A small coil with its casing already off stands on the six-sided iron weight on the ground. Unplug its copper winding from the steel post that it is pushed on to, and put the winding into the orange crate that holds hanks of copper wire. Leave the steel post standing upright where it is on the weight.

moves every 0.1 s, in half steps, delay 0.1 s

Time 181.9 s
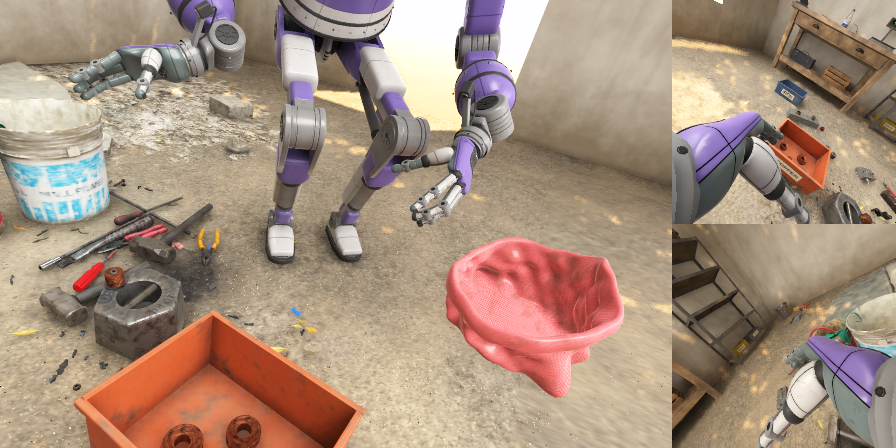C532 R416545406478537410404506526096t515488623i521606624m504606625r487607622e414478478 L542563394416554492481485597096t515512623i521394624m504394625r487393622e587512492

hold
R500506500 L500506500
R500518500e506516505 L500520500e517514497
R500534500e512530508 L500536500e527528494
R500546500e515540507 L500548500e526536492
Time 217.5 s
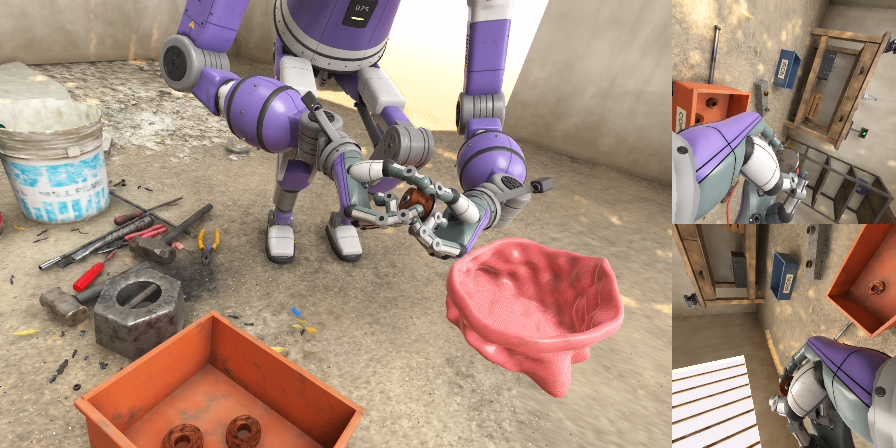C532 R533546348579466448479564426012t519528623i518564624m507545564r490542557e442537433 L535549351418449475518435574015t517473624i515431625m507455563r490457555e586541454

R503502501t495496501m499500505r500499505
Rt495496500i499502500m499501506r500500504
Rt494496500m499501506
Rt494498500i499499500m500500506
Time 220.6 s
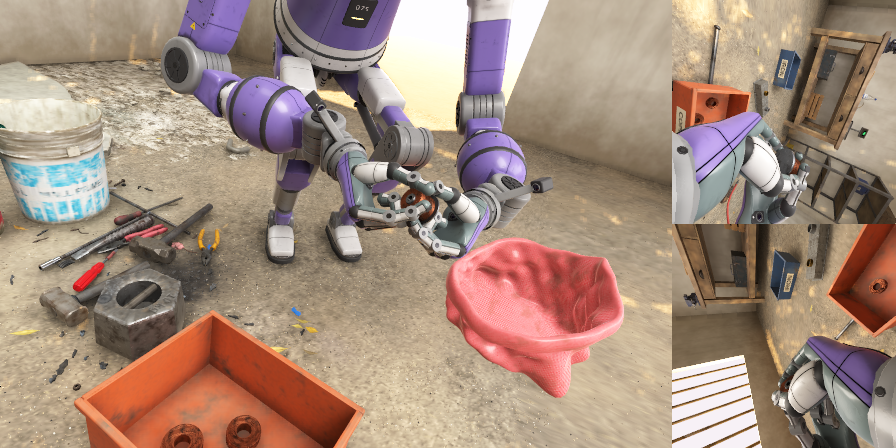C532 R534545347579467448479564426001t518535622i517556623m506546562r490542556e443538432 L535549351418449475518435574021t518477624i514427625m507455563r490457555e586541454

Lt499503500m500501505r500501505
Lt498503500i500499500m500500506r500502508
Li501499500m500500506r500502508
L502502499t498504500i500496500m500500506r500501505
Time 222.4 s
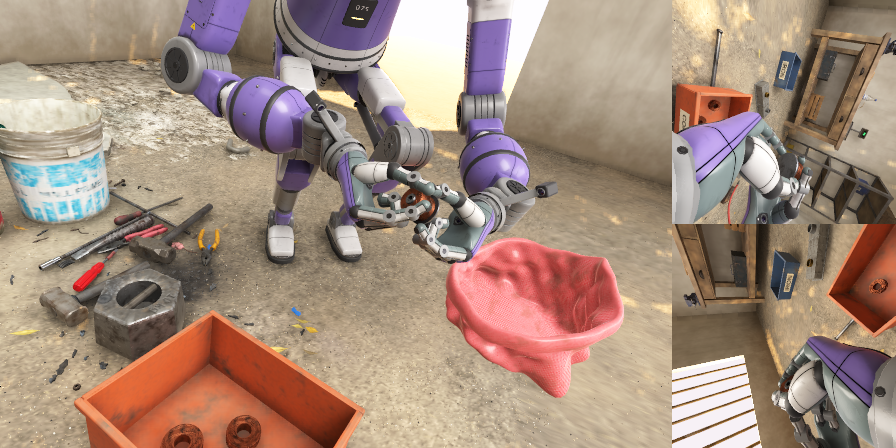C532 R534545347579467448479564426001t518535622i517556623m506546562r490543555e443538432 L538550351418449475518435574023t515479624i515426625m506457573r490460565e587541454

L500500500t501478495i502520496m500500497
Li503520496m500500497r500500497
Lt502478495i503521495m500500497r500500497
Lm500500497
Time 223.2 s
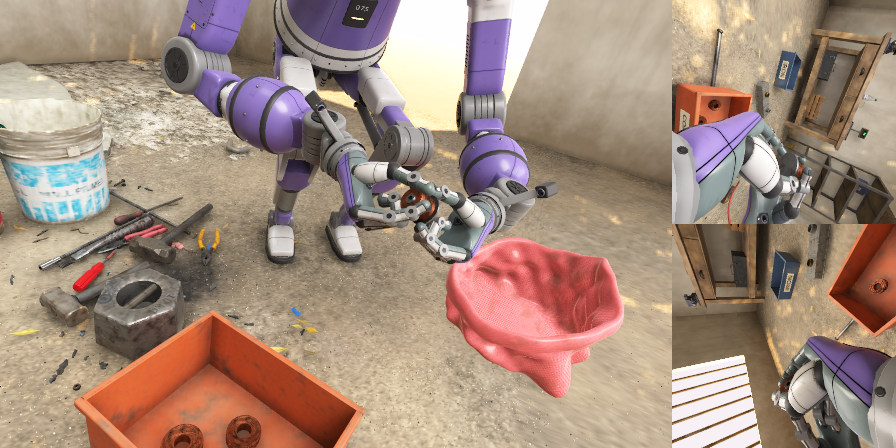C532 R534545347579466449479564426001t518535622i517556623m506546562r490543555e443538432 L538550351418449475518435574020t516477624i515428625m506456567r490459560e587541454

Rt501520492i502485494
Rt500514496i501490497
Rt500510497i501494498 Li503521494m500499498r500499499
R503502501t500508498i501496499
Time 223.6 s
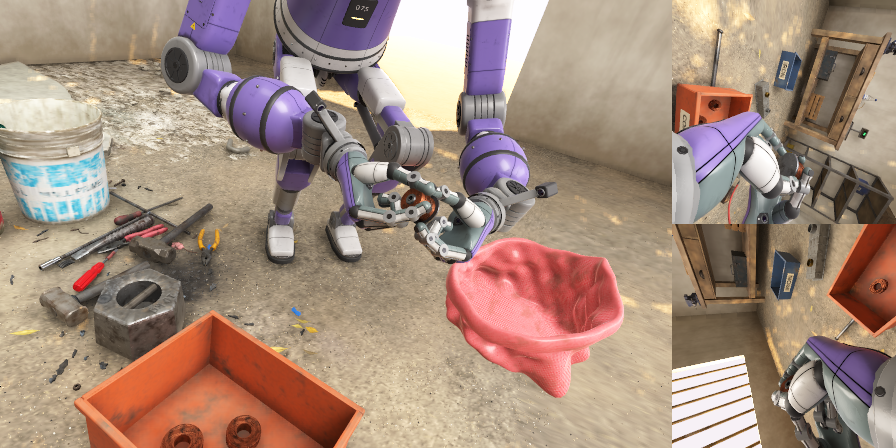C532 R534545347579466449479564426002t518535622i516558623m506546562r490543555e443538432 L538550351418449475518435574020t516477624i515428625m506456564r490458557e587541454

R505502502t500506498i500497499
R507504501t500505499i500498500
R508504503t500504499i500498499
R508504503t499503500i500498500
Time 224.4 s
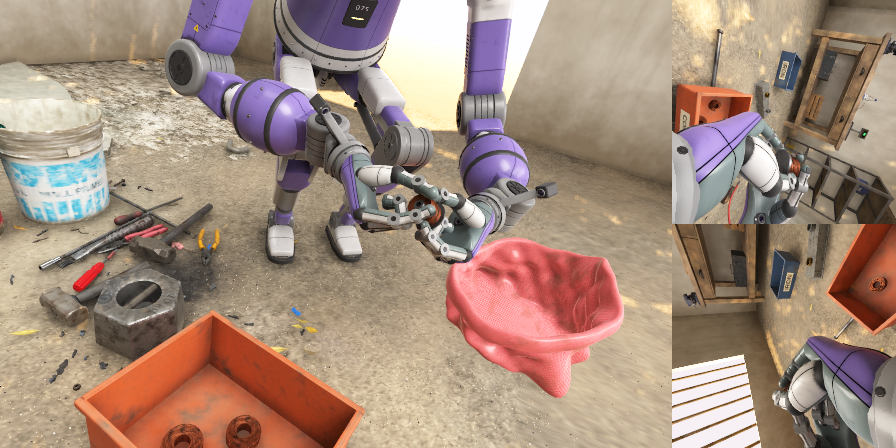C532 R536546348579467448479564426000t517537622i516558624m506545562r490543555e445539433 L538551351418449475518435574014t515472623i516432624m506455563r490457556e587541454

Rm500499504r500499503
Rt499500501i500499500r500499503
Rt499502500i500497499r500499502
Rt499501500i500499500m500500502r500499502
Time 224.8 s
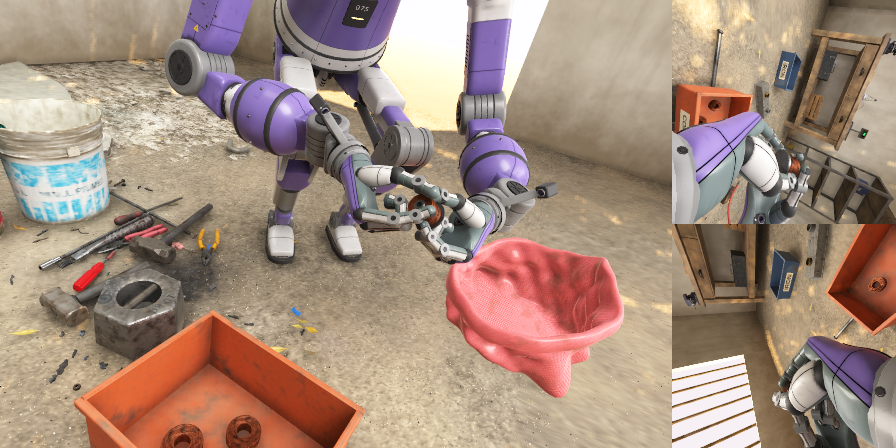C532 R536546348579467448479564426001t516535624i516559625m506544565r490542559e445538433 L538551351418449475518435574014t515472624i516432624m506455563r490457556e587541454

R499500498t499497500i499503500m500500505r500499504
Rt499494501i499506501r500499505
Rt499494501i499506501r500499505
R502498499i499505501m500500503
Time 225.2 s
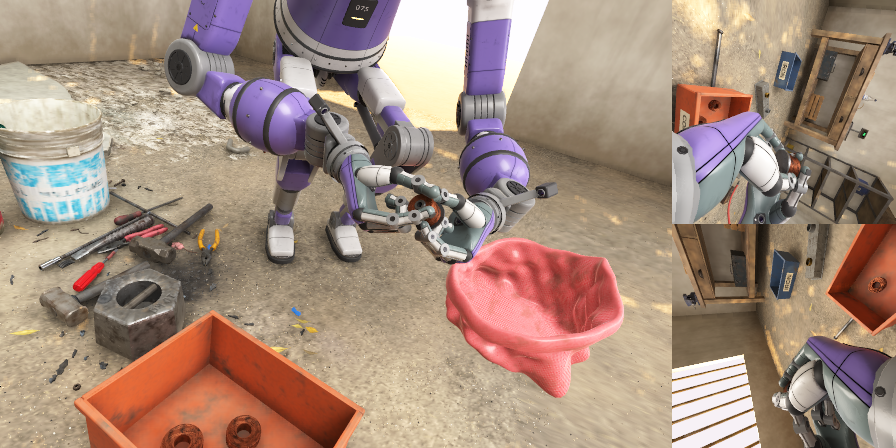C532 R535546348579467448479564426006t516532624i515562625m506544569r490541563e444538433 L538550351418449475518435574014t515472624i516432624m506455563r490457556e587541454

Rm500500504
Ri500501500m500500505r500500501
Ri500499500m500500506
Rt500495500i500504500m499501506
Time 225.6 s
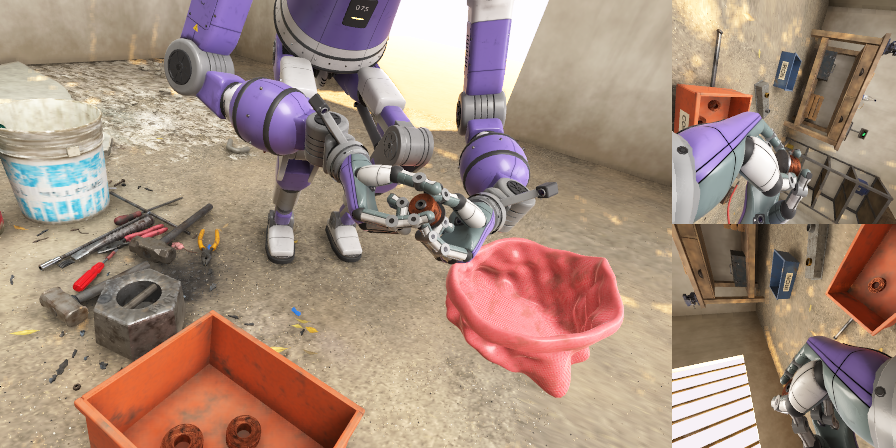C532 R535546348579467448479564426010t515529625i515566626m507543571r490540566e444538433 L538550351418449475518435574014t516472624i516432624m506455563r490457556e587541454

R501498497m499501507
hold
hold
Rm500501503
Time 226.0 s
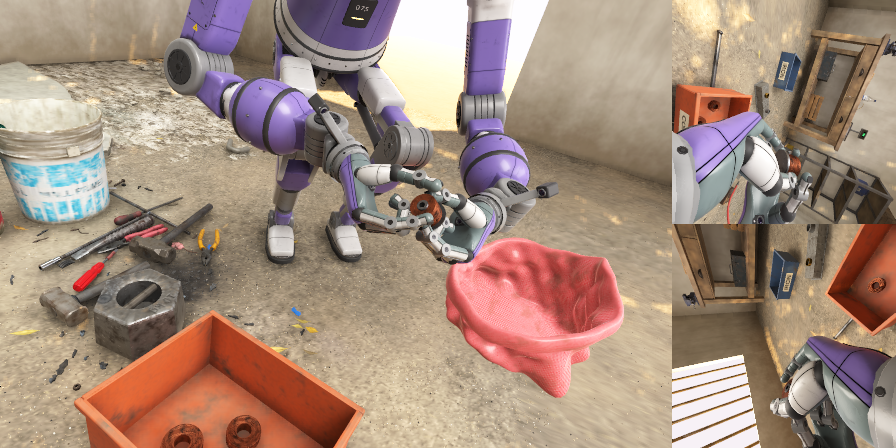C532 R535546348579467448479564426016t515525625i515569626m506543576r490540566e444538433 L538550351418449475518435574014t516472624i516432624m506455563r490457556e587541454

hold
Rm500501502
hold
Rm500500501
Lt502482494
Rm500500501
Rm500501500
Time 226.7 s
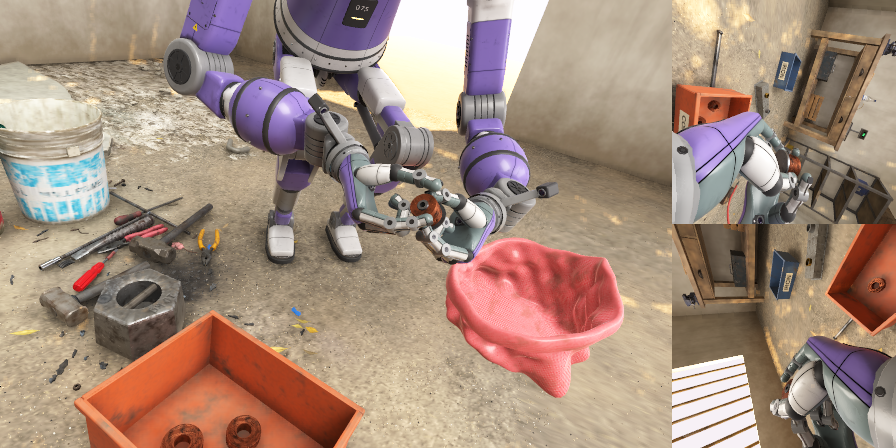C532 R535546348579467448479564426017t515524625i515569626m506543576r490540566e444538433 L538550351418449475518435574014t516472624i516432624m506455563r490457556e587541454

hold
hold
Rm500500501
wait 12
Rm499499501
hold
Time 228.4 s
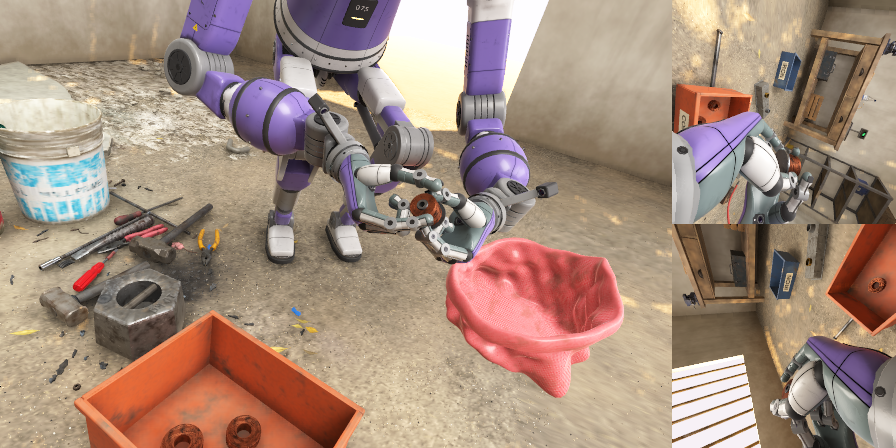C532 R535546348579467448479564426017t515524625i515569626m506544574r490540566e444538433 L538550351418449475518435574014t517472623i516432624m506455563r490457556e587541454

hold
Rm500500501
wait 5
Rm500501501
hold
Rm501501502
hold
hold
hold
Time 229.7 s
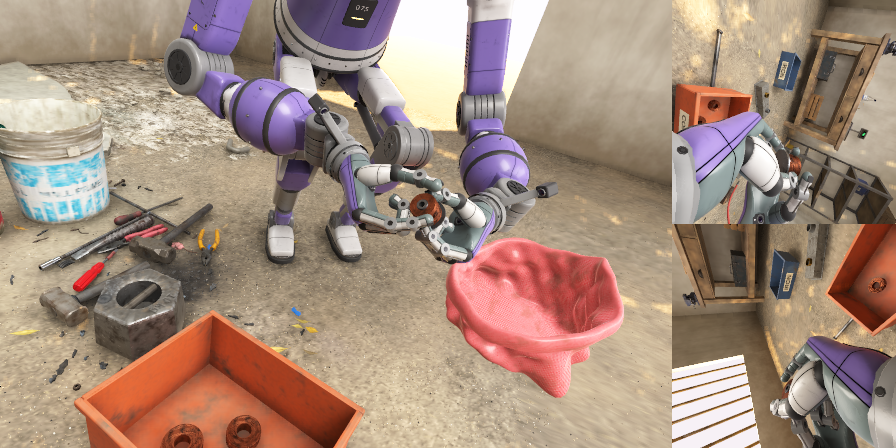C532 R535546348579467448479564426018t515524625i515570626m507544574r490540566e444538433 L538550351418449475518435574014t517472623i516432624m506455563r490457556e587541454

R501498497496498500500t500494500i500505500 L498502501505506502500t500482495
R499498498493494499500t500492500i500508500 L498502501510510504500
R500500500488488498500 L498502501518516507500
R499500498487486499500m499500502 L498500501522522510500
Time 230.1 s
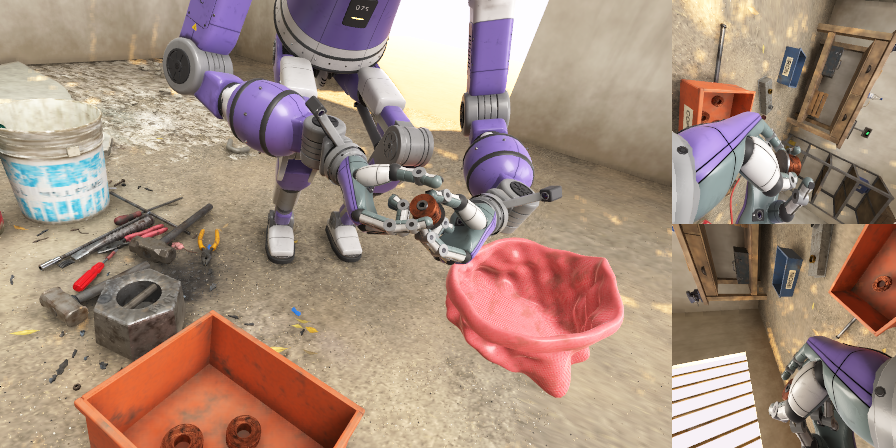C532 R535546348580465452481562423026t515519625i515575626m507544574r490540566e444538433 L538550351418448476523432569014t517472624i516432624m506455563r490457556e588540453

R497502499485484500500 L500500500524524510500
R497502499484484498500m499500501 L499502498524522510500
R497502499484484498500 L499502498524522511500
R499502498485484500500 L499502498523522512500
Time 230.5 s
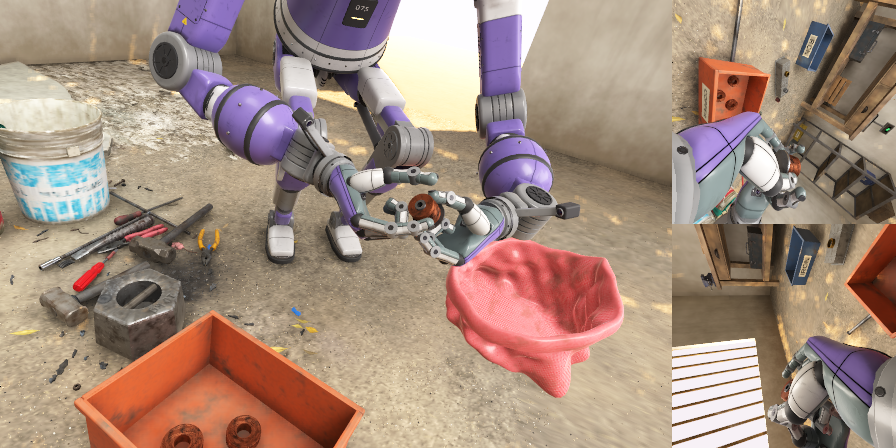C532 R535546348585459466491553415029t515516625i515578626m506543575r490540566e440537428 L538551351419445480539423551014t516472624i516432624m506455563r490457556e594538447

R499502498485484500500 L501500497523524512500
R497502499485484500500 L499500498524524510500
R495502498485482500500 L499500498524522510500
R497504497485482500500m500500499 L500500500524522511500
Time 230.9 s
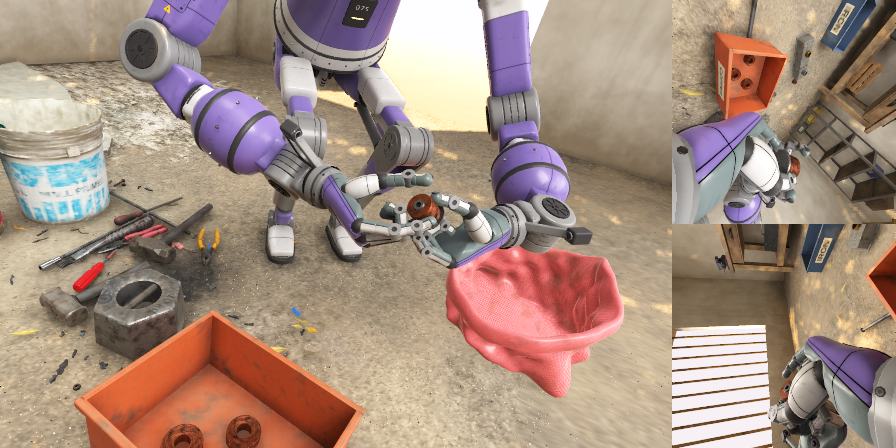C532 R534547349588456481502542409030t515516625i515578626m506543575r490540566e434532416 L538551351420442484553420529014t515472624i516432624m506455563r490457556e596536439

R499504498486484497500 L499500498524522511500
R499502498486484497500 L499500498522522510500
R499500498485484500500 L499500498522522510500
R500500496485484500500 L499502498524524511500
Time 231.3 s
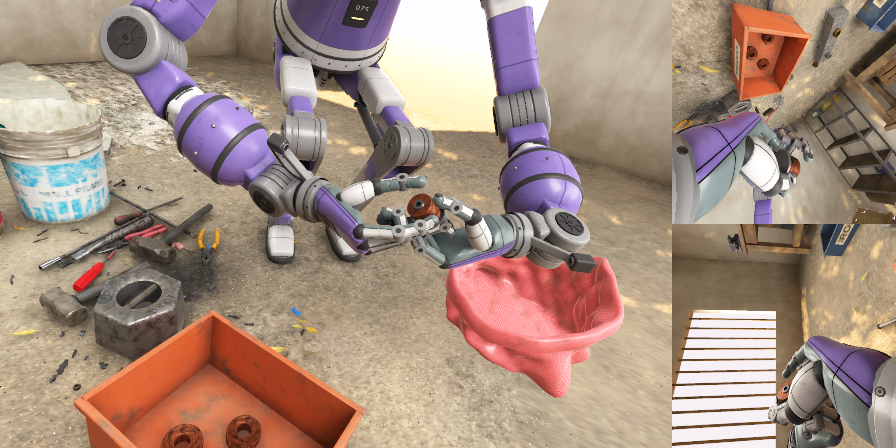C532 R534547349589454497514532406030t515516625i515578626m506543574r490540566e433528405 L538551351423437486563422505014t515472624i516432624m506455563r490457556e596534430

R501500497485484500500 L499502498523522512500
R501500497485484500500 L497500499523522512500
R501500497487488501500 L497500499519520509500
R502500499491490499500t500501500i500499500 L497500499514514507500
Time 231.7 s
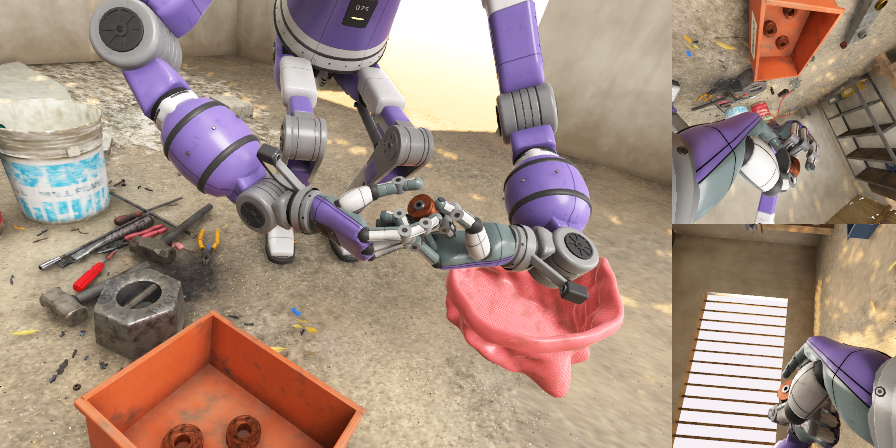C532 R534547349588455514525521406030t515516625i515578626m506543574r490540566e434525396 L538551350427433487568430479014t515472624i516432624m506455563r490457556e592530418

R505502502 L498500501508508503500
R510506504498498501500t500502500i500497500 L500500500
R515506505t500505499i500494499r500500499
R513508505t500502500i500497500r500499500
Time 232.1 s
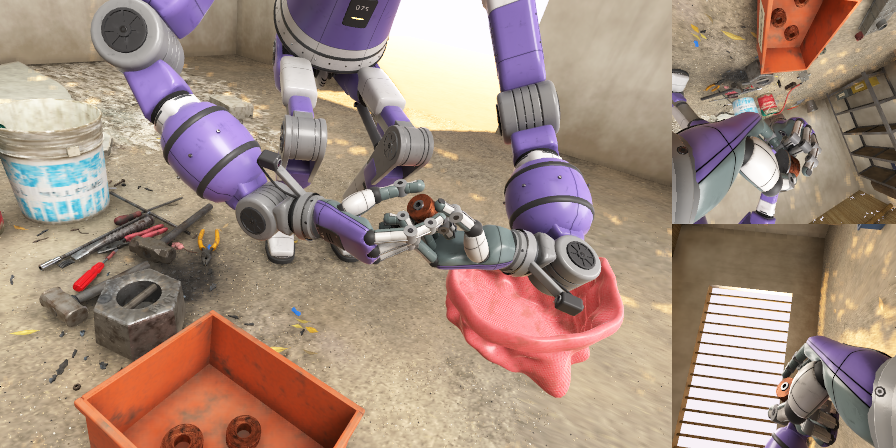C532 R536548350588455517528519406028t515517625i515576626m506543574r490540566e436525395 L538551351428432488568432474014t515472624i516432624m506455563r490457556e591529416

R510508504t500501500i500499500r500500501
R509506505r500500501
R509502505m500500501
Rr500500502
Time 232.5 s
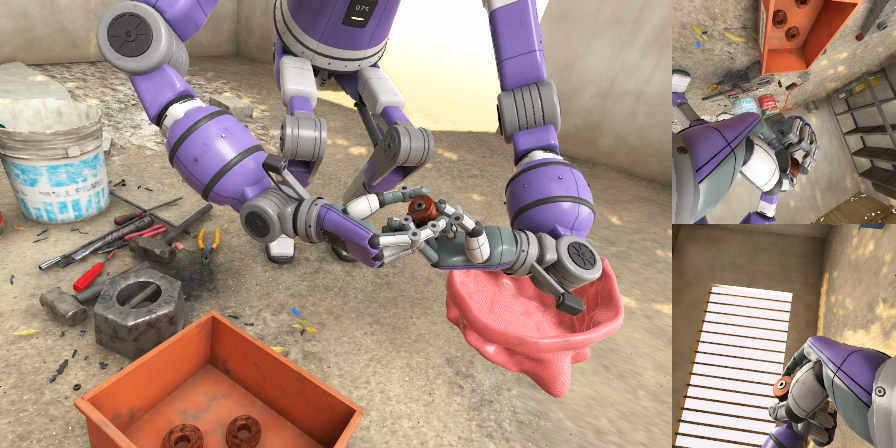C532 R537549350588456517528518406025t515519625i515574626m506543574r490540565e437526395 L538551351427432488568432474014t515472624i515432624m506455563r490457556e591529416

Rr500500502 Lt503481494
R504500505501500497500
hold
Rr500500502
Rt500502500i500497500
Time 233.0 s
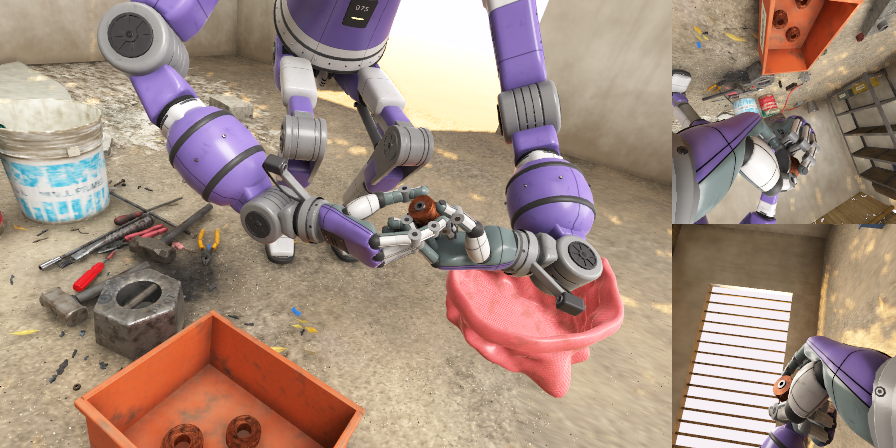C532 R537549350588456517528518406025t515519625i515574626m506543574r490540565e437526395 L538551351427433488568432474014t516472624i515432624m506455563r490457556e591529416

Rt500503499i500497499r500500501
R503500503t501508499i501491499m500500499r500500499
Rt500504500i500496500m500500501r500500501
R502500504t500503500i500497500
Rt499502500i499497500m500500501
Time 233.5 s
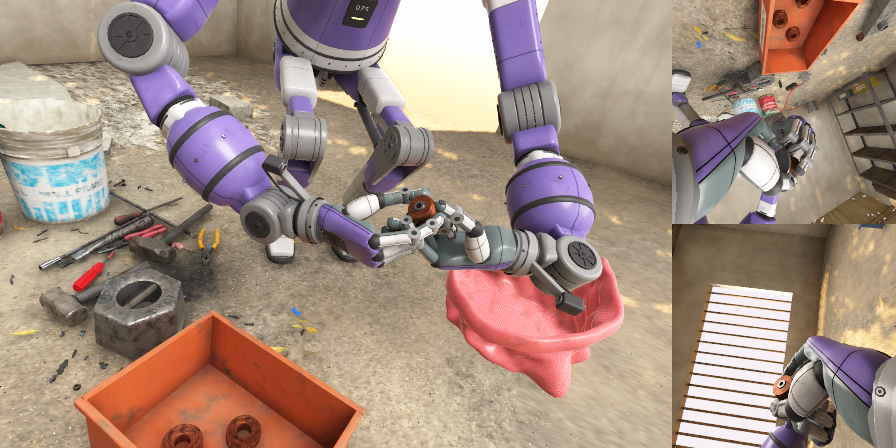C532 R537549350588456517528518406016t516525624i516568625m506543574r490540564e437526395 L538551351427433488568432473014t516472624i515432624m506455563r490457556e591529416

Rt499503500
Rt500503500
Ri500497499
Rt501510497i501490497m500500498r500501499
Rt502517495i503483495m500500497r500500497
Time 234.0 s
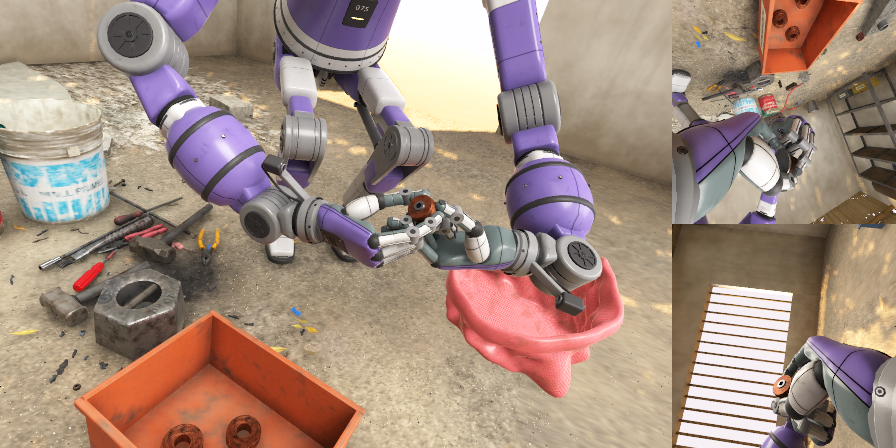C532 R537549350588455517528518406012t515527624i515565625m506544574r490540565e437526395 L538551351427432488568432474014t516472624i515432624m506455563r490457556e591529416

Rt502518494i503482494m500500497 Lt501481494
Rt501517495m500500497r500500497
Rt501517495m500500497r500500497
Rm500500497
